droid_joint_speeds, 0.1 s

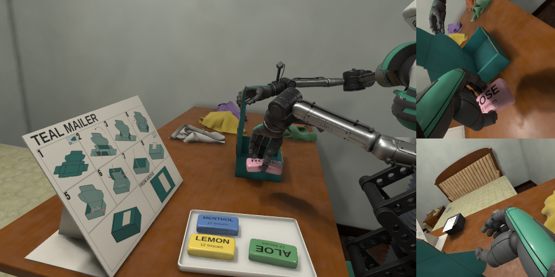R joints 59 65 -59 100 70 -17 78, 628 -192 201, 31 85 -42, 94 -34 0, 31, tips 15 24 124, 21 70 125, 4 70 125, -13 70 122, -27 72 110. L joints 45 58 -34 101 92 -73 -62, 506 232 113, 20 2 -98, -10 100 0, 39, tips 16 -19 124, 21 -72 126, 4 -73 125, -13 -68 122, -27 -69 109. Torso joints 235. Base. Camera 478 1003 434, 23 -92 -32, -96 -26 5

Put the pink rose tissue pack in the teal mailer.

[0.00, 0.00, 0.01, 0.01, -0.02, 0.00, 0.02, 0.68, 0.000, 0.000, 0.000, 0.000, 0.000, 0.000, 0.000, 0.000, 0.000, 0.000, 0.000, 0.000, 0.000, 0.000, 0.000, 0.35, -0.64, -0.35, 0.01, -0.54, -0.02, 0.60, 0.63, 0.000, 0.000, 0.000, 0.000, 0.000, 0.000, 0.000, 0.000, 0.000, 0.000, 0.000, 0.000, 0.000, 0.000, 0.000, 0.000, 0.000, 0.000, 0.00]
